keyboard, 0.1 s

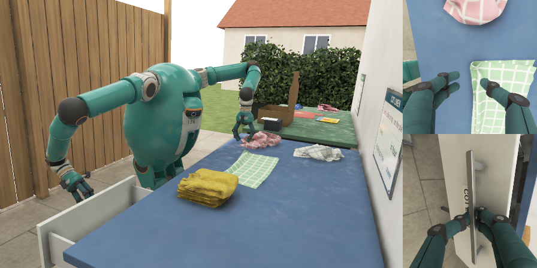R -406 553 945, 67 65 -34, 59 -76 -28, 0, tips 0 -3 143, 12 3 146, -12 3 146. L 238 386 1380, 2 100 1, 88 -1 -47, 36, tips 0 27 145, 12 -26 147, -12 -26 146. Base. Camera 1290, 1 26 97, 100 -4 0

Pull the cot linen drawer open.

R> a2 w1
